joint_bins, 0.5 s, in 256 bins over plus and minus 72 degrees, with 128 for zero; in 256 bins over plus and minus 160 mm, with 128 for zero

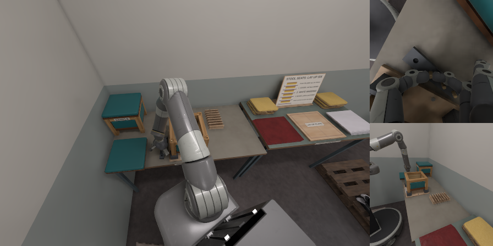R joints 13 58 15 110 -55 17 28, 552 -1 19, 6 1 -100, 98 19 6, 3, tips 0 -16 157, 30 107 171, 0 11 159, -30 104 172. Torso joints 863. Base. Head -32 49. Camera 7 116 969, 56 -34 -75, -52 -85 0

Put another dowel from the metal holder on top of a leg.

134 117 136 134 131 137 120 0 128 128 128 128 128 128 128 128 128 128 123 130 128 128 128 128 128 128
